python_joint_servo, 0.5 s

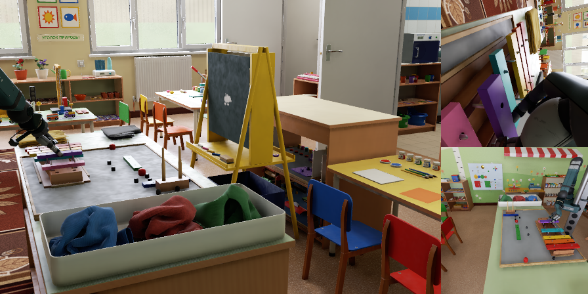R joints -91 28 107 -6 -51, 62 630 99, 46 40 -79, -64 77 1, 14, tips 15 27 124, 15 66 125, 7 45 63. Torso joints 471. Base. Camera 1041 -797 534, -26 93 -25, 96 26 0
arm.servo_j([-1.594, 0.485, 1.870, -0.107, -0.894])
arm.gripper.move(0.014)
arm.move_thumb(0.015, 0.027, 0.124)
arm.move_index(0.015, 0.066, 0.125)
arm.move_middle(0.007, 0.045, 0.063)
torso.move(0.471)
base.move(0.000, 0.000, 0.000)

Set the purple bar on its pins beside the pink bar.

arm.servo_j([-1.589, 0.492, 1.859, -0.102, -0.896])
arm.gripper.move(0.000)
arm.move_thumb(0.016, 0.046, 0.119)
arm.move_index(0.018, 0.046, 0.119)
